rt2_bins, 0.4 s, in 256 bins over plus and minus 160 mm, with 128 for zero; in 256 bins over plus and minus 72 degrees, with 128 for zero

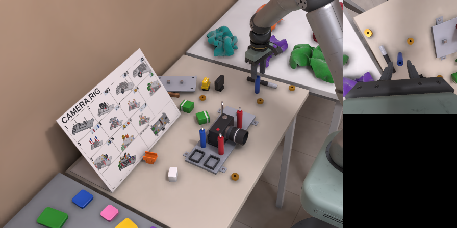R 468 -230 96, 0 0 -100, 26 97 0, 38. Base. Camera -24 941 1063, 47 -57 -68, -83 -55 -10

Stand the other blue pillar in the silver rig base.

0 128 128 103 127 127 128 168 128 128 128
